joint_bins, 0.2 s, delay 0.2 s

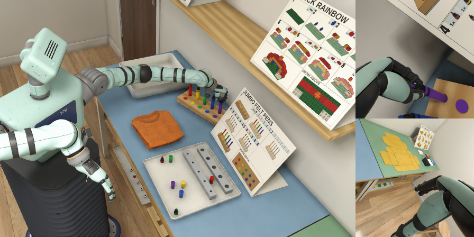R joints 139 71 -104 115 -110 81 -131, 477 -144 1188, 0 0 -100, 100 0 0, 81, tips 13 -10 103, 18 89 104, 3 90 105. L joints 5 69 17 68 59 -68 50, 403 759 906, 1 13 -99, -63 -77 -11, 6, tips 11 -32 105, 18 -51 107, 4 -49 106. Torso joints 246. Base. Camera 1005 -553 2064, -41 62 -67, 81 58 5

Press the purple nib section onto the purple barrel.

128 128 128 129 128 128 128 255 128 128 128 128 128 128 128 128 128 127 128 129 129 128 128 128 0 128 128 128 128 128 128 128 128 128 128 128 128 128
